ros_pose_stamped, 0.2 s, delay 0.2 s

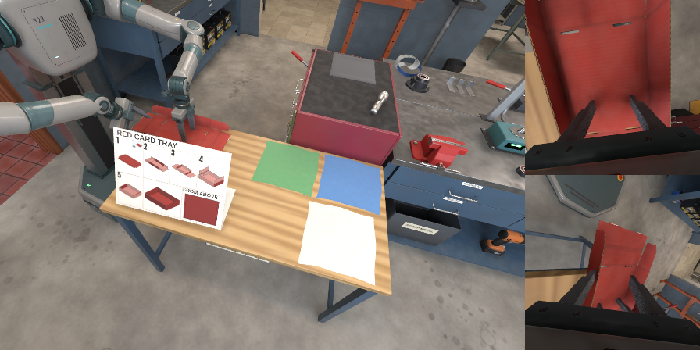R 454 -30 875, 3 59 -81, -25 79 56, 80. L 603 77 815, 0 0 -100, -18 98 0, 80. Base. Camera 1264 -615 1650, -21 59 -78, 90 43 8
right_pose: {position: {x: 0.4544, y: -0.0302, z: 0.8749}, orientation: {x: -0.116, y: 0.944, z: 0.304, w: 0.054}}
right_gripper: {position: 0.0795}
left_pose: {position: {x: 0.6026, y: 0.0773, z: 0.8149}, orientation: {x: 0.088, y: -0.996, z: 0.000, w: 0.001}}
left_gripper: {position: 0.0799}
base: {forward: 0.0000, left: 0.0000, turn_left: 0.000}

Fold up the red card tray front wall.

right_pose: {position: {x: 0.4504, y: -0.0065, z: 0.8640}, orientation: {x: -0.118, y: 0.942, z: 0.310, w: 0.055}}
right_gripper: {position: 0.0790}
left_pose: {position: {x: 0.6024, y: 0.0763, z: 0.8090}, orientation: {x: 0.093, y: -0.996, z: 0.000, w: 0.002}}
left_gripper: {position: 0.0800}
base: {forward: -0.0001, left: 0.0000, turn_left: 0.000}
